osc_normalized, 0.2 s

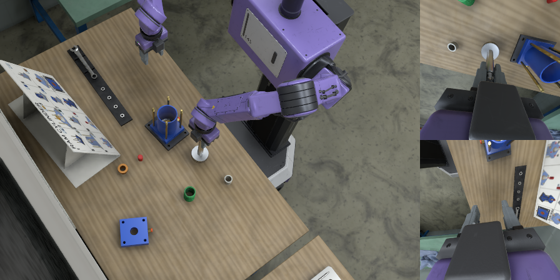R 402 -220 262, 0 0 -100, 100 6 0, 52. L 410 91 149, -1 0 -100, 13 -99 0, 19. Base. Camera 901 584 1688, -30 -28 -91, -81 59 9

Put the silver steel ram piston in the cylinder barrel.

[0.000, 0.000, 0.000, 0.000, 0.000, 0.000, -0.10, 0.004, -0.027, 0.246, 0.000, 0.000, 0.000, 1.00, 0.000, 0.000, 0.000]
